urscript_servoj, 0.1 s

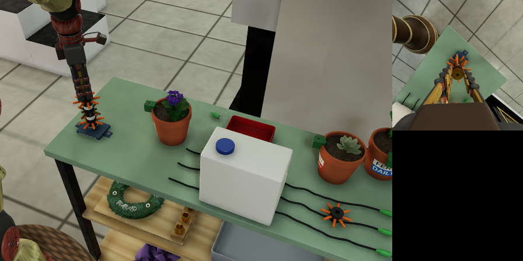R joints -28 30 5 97 1 48 -112, 571 287 172, -1 0 -100, 65 76 0, 28. Torso joints 266. Base. Camera -65 -453 914, 62 34 -70, 49 -87 1
servoj([-0.4822, 0.5242, 0.0839, 1.6999, 0.0102, 0.8332, -1.9561])
rq_move(200)
set_torso([0.266])
set_base([0.000, 0.000, 0.0000])

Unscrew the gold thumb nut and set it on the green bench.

servoj([-0.4823, 0.5229, 0.0908, 1.6886, 0.0056, 0.8427, -2.4238])
rq_move(254)
